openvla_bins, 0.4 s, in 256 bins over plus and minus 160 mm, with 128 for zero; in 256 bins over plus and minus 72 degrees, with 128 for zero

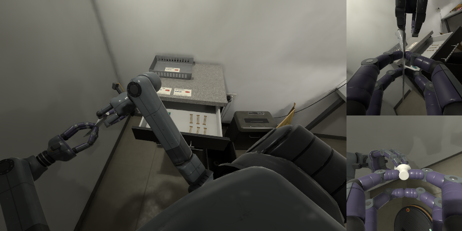R -288 19 624, -75 50 42, 31 -29 90, 12, tips 22 -16 154, 22 16 155, -22 7 154, -22 -7 154. L -362 61 650, 67 -54 51, 61 79 5, 0, tips 22 7 176, 22 -11 176, -22 -9 175, -22 8 175. Camera 812, 0 -66 -75

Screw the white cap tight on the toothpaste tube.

128 128 128 125 130 129 0 128 128 128 128 128 128 128 128 128 128 128 128 128 128 128 128 128 128 0 129 128 128 127 129 127 127 128 129 128 128 128
